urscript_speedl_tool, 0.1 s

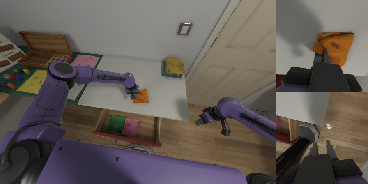R 372 611 177, -10 99 -2, 97 10 23, 30. L -23 703 413, 18 98 0, 98 -18 -4, 10. Base. Head 9 57. Camera 1518, 0 84 54, 100 0 0

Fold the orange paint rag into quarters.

speedl(in_tool([0.000, 0.000, 0.000, 0.00, 0.00, 0.00]), a=5) # right
rq_move(174) # right
speedl(in_tool([0.000, 0.005, 0.000, -0.06, -0.04, -0.01]), a=5) # left
rq_move(237) # left
set_base([0.000, 0.000, 0.00])
set_head([0.00, 0.00])
